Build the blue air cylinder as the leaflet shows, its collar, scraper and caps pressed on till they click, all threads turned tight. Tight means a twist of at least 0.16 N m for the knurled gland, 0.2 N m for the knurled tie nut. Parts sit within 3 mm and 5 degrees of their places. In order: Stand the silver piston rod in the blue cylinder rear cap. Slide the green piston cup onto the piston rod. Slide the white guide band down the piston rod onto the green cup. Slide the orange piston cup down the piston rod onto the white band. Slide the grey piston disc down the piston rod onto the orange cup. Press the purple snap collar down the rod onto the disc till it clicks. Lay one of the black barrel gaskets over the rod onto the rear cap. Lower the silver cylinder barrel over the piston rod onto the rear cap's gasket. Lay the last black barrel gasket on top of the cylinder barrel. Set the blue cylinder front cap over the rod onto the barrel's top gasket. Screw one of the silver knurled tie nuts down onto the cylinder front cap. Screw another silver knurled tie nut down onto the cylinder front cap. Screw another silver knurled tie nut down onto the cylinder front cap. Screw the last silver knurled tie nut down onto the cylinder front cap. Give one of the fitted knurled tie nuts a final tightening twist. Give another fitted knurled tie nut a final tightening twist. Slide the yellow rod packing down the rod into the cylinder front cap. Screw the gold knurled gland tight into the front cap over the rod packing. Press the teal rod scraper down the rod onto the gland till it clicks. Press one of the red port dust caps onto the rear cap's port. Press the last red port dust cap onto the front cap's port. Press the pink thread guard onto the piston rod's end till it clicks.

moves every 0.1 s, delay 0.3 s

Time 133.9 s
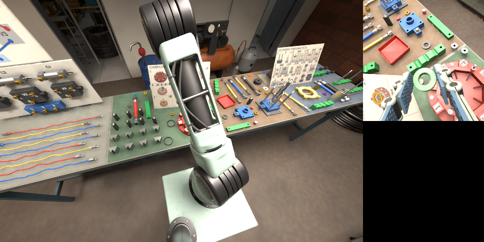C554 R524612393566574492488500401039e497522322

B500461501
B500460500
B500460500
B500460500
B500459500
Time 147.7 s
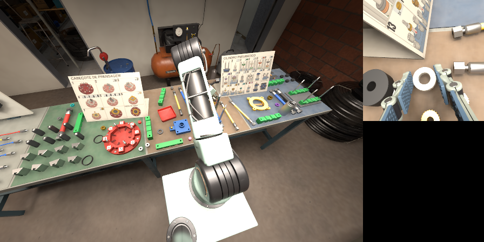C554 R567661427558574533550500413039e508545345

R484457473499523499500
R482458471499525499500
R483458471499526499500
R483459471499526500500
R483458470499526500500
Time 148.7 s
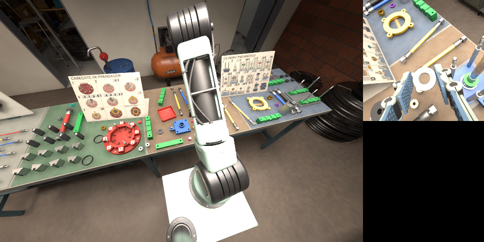C554 R552614401565575484476500403039e506526331

R500485466499510500500
R503493471499506500500
R504498480
R503499488
R502500495
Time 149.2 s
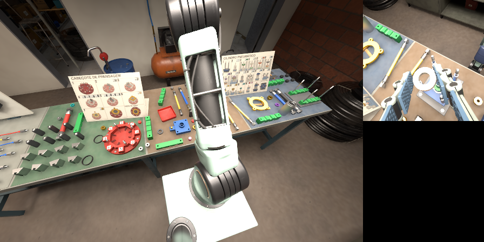C554 R549601382558575467451500413039e507517322

hold
hold
R500500500
R500501499
R503507499
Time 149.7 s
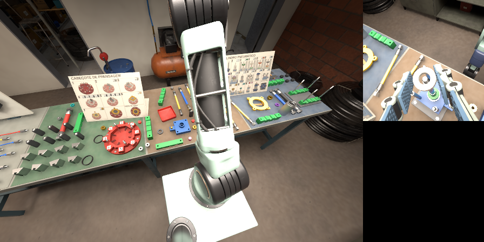C554 R550601377557574466449500414039e508516320

R506515499
R505520499
R502522500
R500528500e494508508
R500536500e492512511
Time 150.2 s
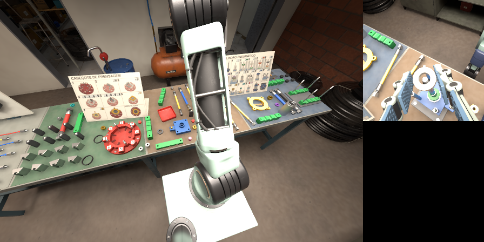C554 R552605376558574466449500414039e508517321

R500543500
R500545500
R500542500
R500536500
R499528500501500501500
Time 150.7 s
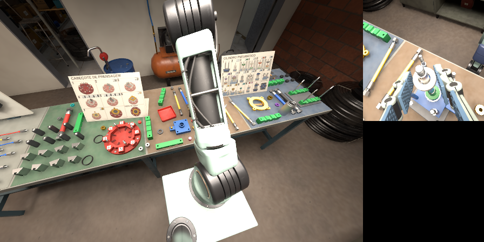C554 R552624377558574466449500414039e504525329

R499520500
R500514500
R500511500
R500509500
R500510500
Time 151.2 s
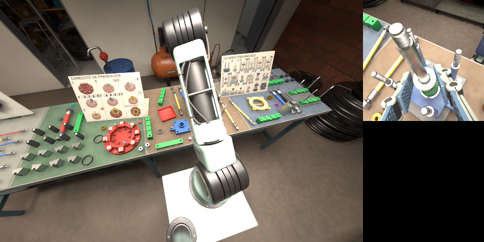C554 R552640377557575466449500414039e503531335

R500512500
R500515500
R500514500
R500511500
R500505500
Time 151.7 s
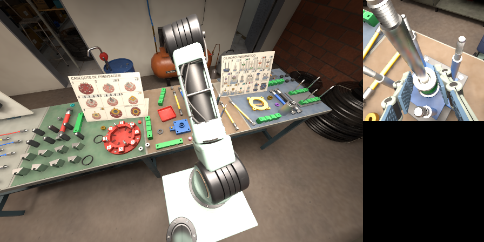C554 R552646377557575466449500414039e503535337

hold
hold
R500500500500500500510
hold
hold
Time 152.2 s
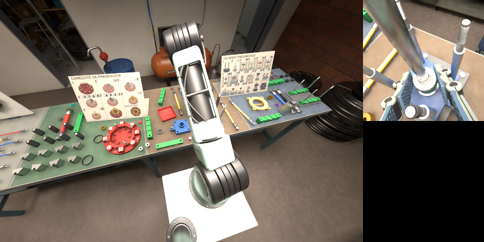C554 R552649377557575466449500414039e502536338

hold
hold
hold
R500489500
R500476500
R500462500
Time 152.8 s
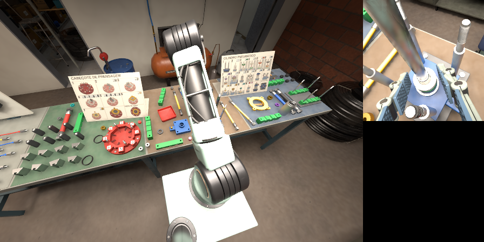C554 R552649377557575466449500414050e502536338

R500453500
R500448500
R500444500
R500444500
R500445503500499499537
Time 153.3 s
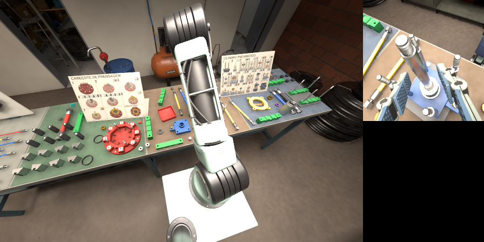C554 R552629377557575467450500414050e505525329

R500454514500493499500
R500468527499486500500
R500488542499479500500e495505505
R500507552499474499500
R499517556500472499500
